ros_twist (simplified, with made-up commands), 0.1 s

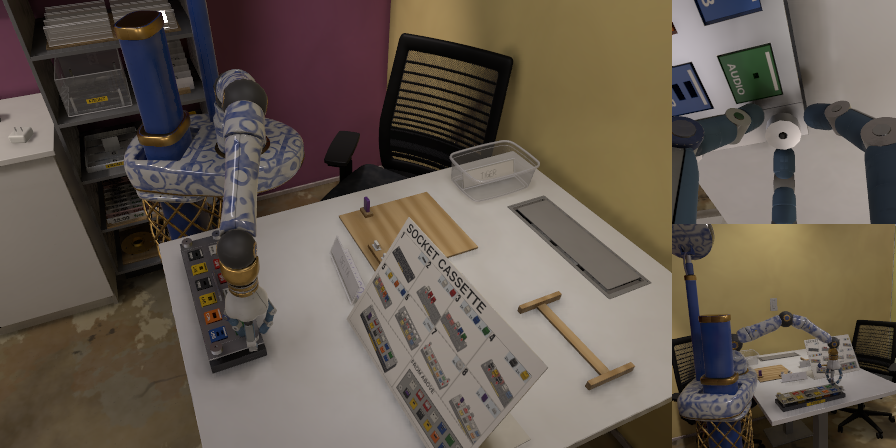R 215 -579 66, 0 -1 -100, 97 -25 0, 35, tips 0 -26 146, 22 13 146, -22 13 147. Base. Camera 489 -1253 962, -10 76 -64, 99 11 -2

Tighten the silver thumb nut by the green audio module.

twist: {linear: {x: 0.000, y: -0.007, z: -0.005}, angular: {x: -0.02, y: -0.02, z: 2.11}}
gripper: {position: 0.035}
thumb: {thumb_x: 0.000, thumb_y: 0.000, thumb_z: 0.000}
index: {index_x: 0.000, index_y: 0.000, index_z: 0.000}
middle: {middle_x: 0.000, middle_y: 0.000, middle_z: 0.000}
cmd_vel: {linear: {x: 0.000, y: 0.000}, angular: {z: 0.00}}
